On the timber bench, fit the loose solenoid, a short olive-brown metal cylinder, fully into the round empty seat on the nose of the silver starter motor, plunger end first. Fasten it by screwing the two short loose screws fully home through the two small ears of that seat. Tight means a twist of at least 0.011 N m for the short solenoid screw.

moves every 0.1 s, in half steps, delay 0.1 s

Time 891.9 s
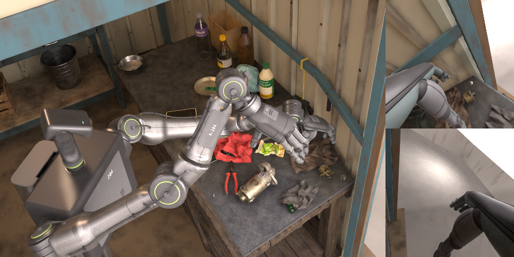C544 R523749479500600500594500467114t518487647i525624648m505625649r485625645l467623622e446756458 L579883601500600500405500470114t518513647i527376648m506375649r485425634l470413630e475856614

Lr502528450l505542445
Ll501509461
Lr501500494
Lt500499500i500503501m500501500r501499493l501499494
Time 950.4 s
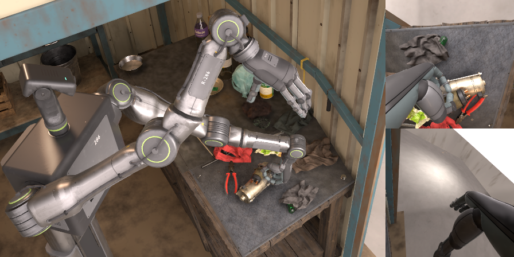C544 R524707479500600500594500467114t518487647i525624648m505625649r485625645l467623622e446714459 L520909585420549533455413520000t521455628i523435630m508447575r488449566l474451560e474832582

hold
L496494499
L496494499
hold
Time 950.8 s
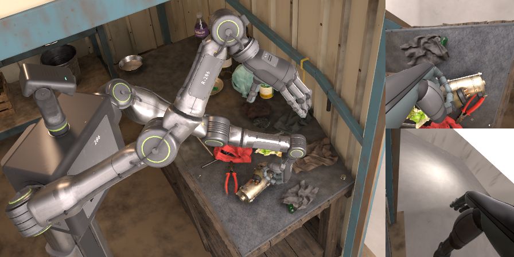C544 R524707479500600500594500467114t518487647i525624648m505625649r485625645l467623622e446714459 L521909585420549533455413520000t521455628i523435630m508447575r488449566l474451560e474831582

hold
hold
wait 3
L496494499
hold
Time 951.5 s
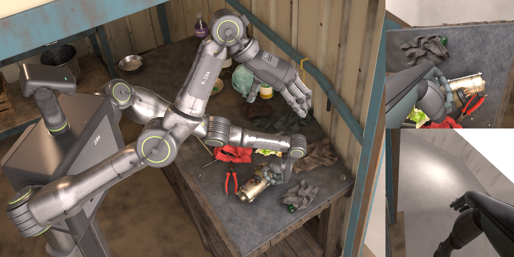C544 R524707479500600500594500467114t518487647i525624648m505625649r485625645l467623622e446714459 L521909585420549533455413520000t521455628i523435630m508447575r488449566l474451560e474831582

L496492499
L496492501
hold
hold
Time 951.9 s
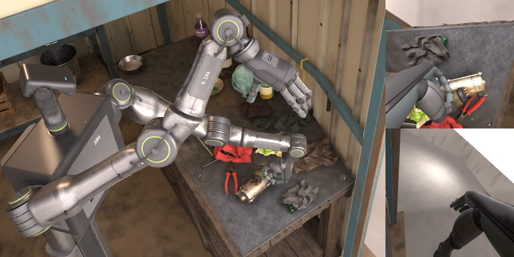C544 R524707479500600500594500467114t518487647i525624648m505625649r485625645l467623622e446714459 L521908586420550533455413520000t521455628i523435630m508447575r488449566l474451560e474831582

L494494499
hold
hold
hold
hold
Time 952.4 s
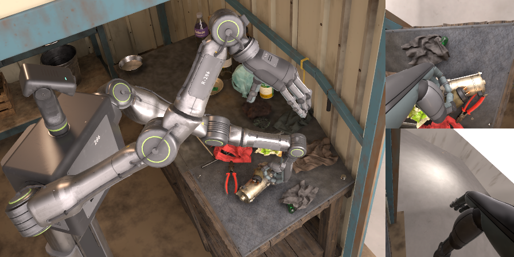C544 R524707479500600500594500467114t518487647i525624648m505625649r485625645l467623622e446714459 L521908586420550533455413520000t521455628i523435630m508447575r488449566l474451560e474831582

hold
L496494499
hold
hold
hold
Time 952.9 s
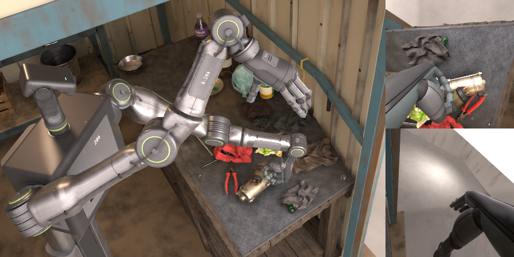C544 R524707479500600500594500467114t518487647i525624648m505625649r485625645l467623622e446714459 L521908586420549533455413520000t521455628i523435630m508447575r488449566l474451560e474831582

L493496491502502498500
L494496485507504497500
L493500481515508494500
L493502483523512493500
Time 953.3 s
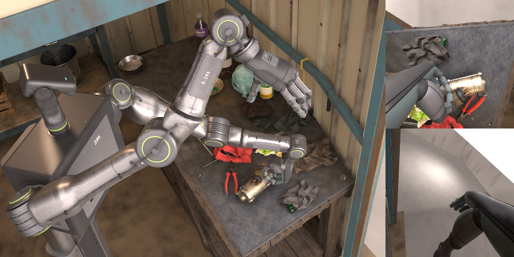C544 R524707479500600500594500467114t518487647i525624648m505625649r485625645l467623622e446714459 L521908584421550536454413518000t521455628i523435630m508447575r488449566l474451560e473833581

L490506484532518491500
L491508482538520490500
L491512482542522488500
L491512482544522489500
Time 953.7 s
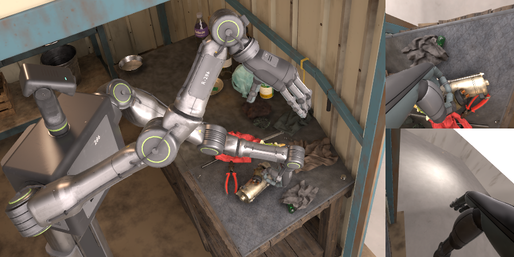C544 R524707479500600500594500467114t518487647i525624648m505625649r485625645l467623622e446714459 L521910583428545553450413506000t521455628i523435630m508447575r488449566l474451560e468839574

L490512484542522490500
L492512485540522490500
L492508489531518493500
L491506491525514494500
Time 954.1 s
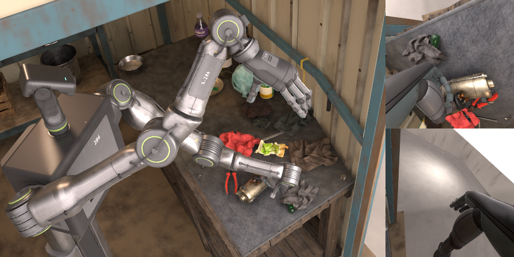C544 R524707479500600500594500467114t518487647i525624648m505625649r485625645l467623622e446714459 L520912581437535569446416493000t521455628i523435630m508447575r488449566l474451560e464843565

L491500495
L486500498
L486496502
L483496504
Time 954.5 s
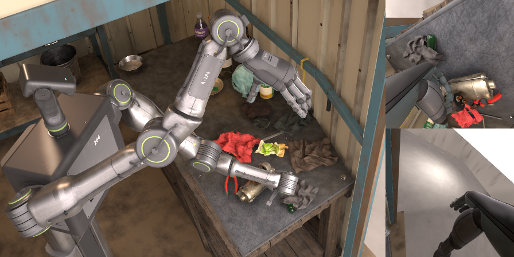C544 R524707479500600500594500467114t518487647i525624648m505625649r485625645l467623622e446714459 L519912581440532573444418489000t521455628i523435630m508447575r488449566l474451560e462845563

L483496504
L483498504
L483498504
L483498504
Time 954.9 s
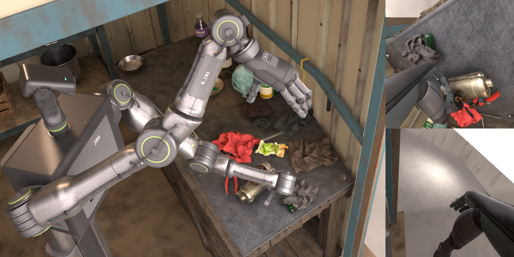C544 R524707479500600500594500467114t518487647i525624648m505625649r485625645l467623622e446714459 L517912581440532574444418490000t521455628i523435630m508447575r488449566l474451560e460847565

hold
hold
L500494498
L507494497
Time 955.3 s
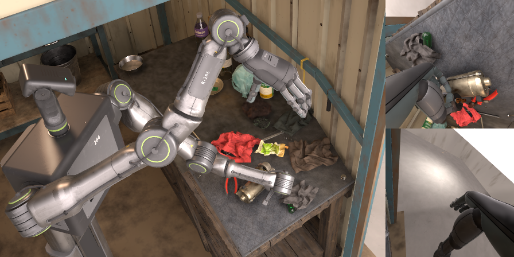C544 R524707479500600500594500467114t518487647i525624648m505625649r485625645l467623622e446714459 L516912581440531574444418489000t521455628i523435630m508447575r488449566l474451560e458848565

L510490500499498496500
L510488502497494491500
L507486505498490490500
L505486507498488490500
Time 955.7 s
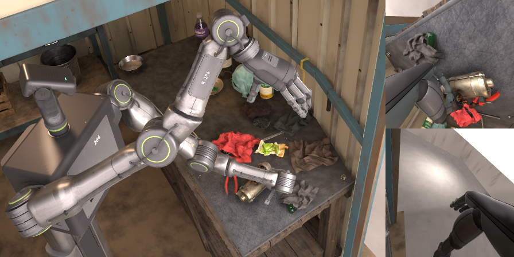C544 R524707479500600500594500467114t518487647i525624648m505625649r485625645l467623622e446714459 L518911582439534572442419489000t521455628i523435630m508447575r488449566l474451560e460847566

L503486505
hold
L498494500498498498500
hold
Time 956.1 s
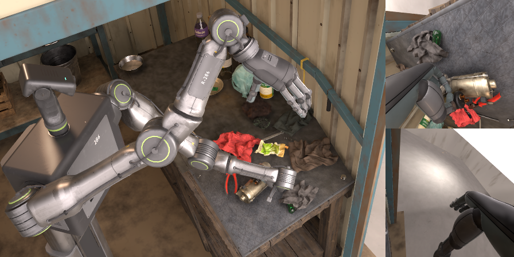C544 R524707479500600500594500467114t518487647i525624648m505625649r485625645l467623622e446714459 L519910582437537569440421487000t521455628i523435630m508447575r488449566l474451560e460847567

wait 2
L496496499
hold
L498496500500498500500
L500496500500494498500
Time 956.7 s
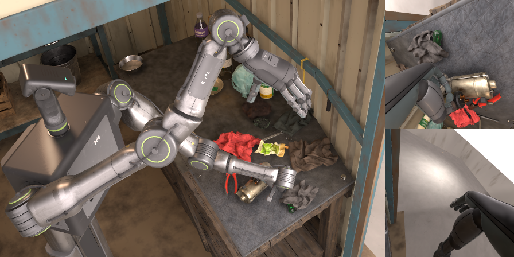C544 R524707479500600500594500467114t518487647i525624648m505625649r485625645l467623622e446714459 L519910582437537568440421487000t521455628i523435630m508447575r488449566l474451560e460847567

L502496502499490496500
L503496505499486494500
L503496507497484493500
L505494509497482493500
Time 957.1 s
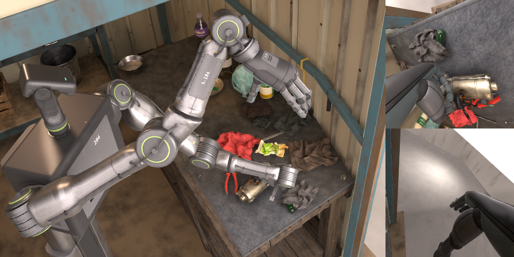C544 R524707479500600500594500467114t518487647i525624648m505625649r485625645l467623622e446714459 L520910583434539564439423484000t521455628i523435630m508447575r488449566l474451560e462845568

L505494509497482491500
L503492509497482491500
L501494508497484491500
L501494506497486493500
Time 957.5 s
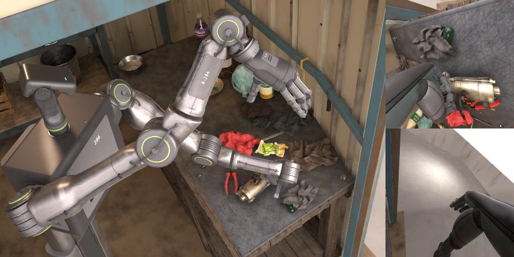C544 R524707479500600500594500467114t518487647i525624648m505625649r485625645l467623622e446714459 L521910584429543556437425479000t521455628i523435630m508447575r488449566l474451560e464844571

L499496504499490496500
hold
hold
hold
